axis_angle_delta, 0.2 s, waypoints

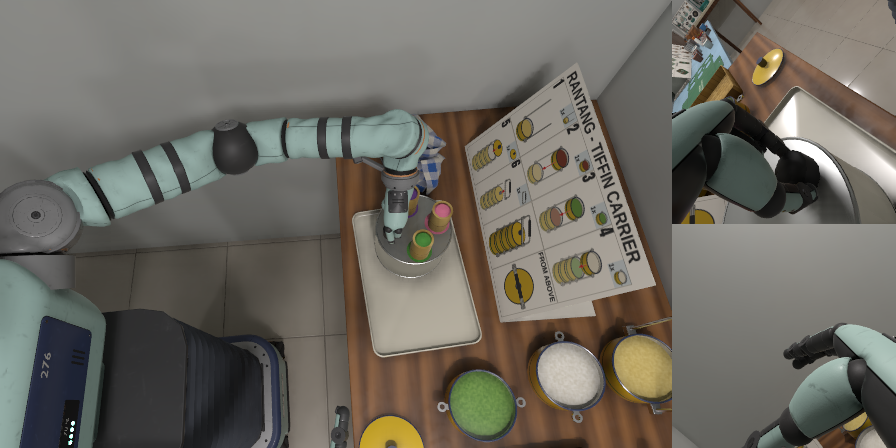R 521 -82 1269, 54 84 10, 84 -55 5, 81, tips 13 -10 103, 18 89 104, 3 90 105. L 589 260 923, 0 0 -100, 9 100 0, 16, tips 14 -20 105, 12 -59 105, 5 -37 53. Base. Camera 504 -42 1707, -2 39 -92, 99 -9 -7

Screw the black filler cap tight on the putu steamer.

right position: 0.1 -0.1 0.0; rotation: 0.02 -0.92 0.39 0.1
left position: 0.1 -0.2 0.0; rotation: 0.04 0.02 -1.00 10.0; gripper: 1.3; thumb: 0.0 0.1 0.0; index: 0.0 0.1 0.0; middle: 0.0 0.1 0.1
base: 0.0 0.0 0.0
